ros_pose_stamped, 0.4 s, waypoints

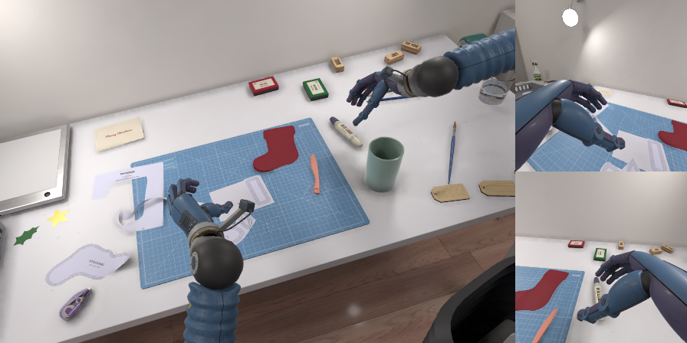R 719 -131 134, 32 56 -77, 85 -53 -3, 71, tips 15 -3 145, 23 83 142, 6 82 142, -10 83 137. L 663 327 161, 59 -54 -60, -80 -52 -32, 71, tips 15 3 145, 23 -83 142, 6 -82 142, -10 -83 137. Camera 102 472 850, 60 -29 -74, -52 -85 -9
right_pose: {position: {x: 0.7191, y: -0.1311, z: 0.1339}, orientation: {x: -0.824, y: -0.454, z: -0.290, w: 0.178}}
right_gripper: {position: 0.0710}
right_thumb: {thumb_x: 0.0151, thumb_y: -0.0035, thumb_z: 0.1447}
right_index: {index_x: 0.0229, index_y: 0.0826, index_z: 0.1422}
right_middle: {middle_x: 0.0059, middle_y: 0.0824, middle_z: 0.1421}
right_ring: {ring_x: -0.0104, ring_y: 0.0832, ring_z: 0.1374}
left_pose: {position: {x: 0.6634, y: 0.3268, z: 0.1609}, orientation: {x: 0.750, y: -0.487, z: 0.441, w: 0.076}}
left_gripper: {position: 0.0705}
left_thumb: {thumb_x: 0.0151, thumb_y: 0.0031, thumb_z: 0.1447}
left_index: {index_x: 0.0230, index_y: -0.0826, index_z: 0.1422}
left_middle: {middle_x: 0.0059, middle_y: -0.0823, middle_z: 0.1421}
left_ring: {ring_x: -0.0104, ring_y: -0.0831, ring_z: 0.1374}

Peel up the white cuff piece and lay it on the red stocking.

right_pose: {position: {x: 0.7212, y: -0.0289, z: 0.1067}, orientation: {x: -0.817, y: -0.531, z: -0.190, w: 0.123}}
right_gripper: {position: 0.0550}
right_thumb: {thumb_x: 0.0152, thumb_y: 0.0034, thumb_z: 0.1436}
right_index: {index_x: 0.0229, index_y: 0.0708, index_z: 0.1423}
right_middle: {middle_x: 0.0059, middle_y: 0.0714, middle_z: 0.1421}
right_ring: {ring_x: -0.0104, ring_y: 0.0721, ring_z: 0.1375}
left_pose: {position: {x: 0.6966, y: 0.3046, z: 0.1297}, orientation: {x: 0.692, y: -0.580, z: 0.429, w: 0.031}}
left_gripper: {position: 0.0598}
left_thumb: {thumb_x: 0.0149, thumb_y: -0.0018, thumb_z: 0.1431}
left_index: {index_x: 0.0230, index_y: -0.0763, index_z: 0.1422}
left_middle: {middle_x: 0.0059, middle_y: -0.0773, middle_z: 0.1421}
left_ring: {ring_x: -0.0104, ring_y: -0.0790, ring_z: 0.1374}
